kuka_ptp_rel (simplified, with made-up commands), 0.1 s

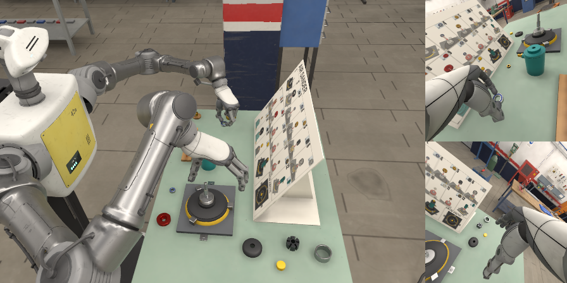R joints 82 58 -40 107 -110 102 -122, 587 -150 316, 0 0 -100, 100 0 0, 104, tips 9 -10 133, 25 112 135, 7 113 135, -11 113 131. L joints 17 72 -11 119 88 -66 0, 546 363 76, -10 -14 -99, -77 64 -1, 9, tips 17 -33 122, 19 -68 124, 7 -48 69, -11 -46 61. Torso joints 716. Base. Camera 676 -686 910, -13 74 -66, 99 13 -4

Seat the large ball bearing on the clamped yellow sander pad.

L: PTP_REL {A1 3.09, A2 -1.48, A3 -2.19, A4 1.10, A5 -2.03, A6 -1.02, A7 3.51}
L: GRIP(0.0)
